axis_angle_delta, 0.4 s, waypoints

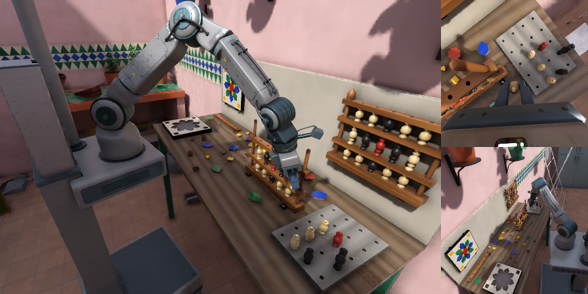R 388 -526 155, 24 -23 -94, -69 -72 0, 21. Base. Camera -128 -800 564, 56 68 -48, 77 -64 1

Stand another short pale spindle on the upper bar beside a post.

position: 3.8 5.1 5.8; rotation: -0.02 0.03 -1.00 15.2; gripper: 0.0
base: 0.0 0.0 0.0
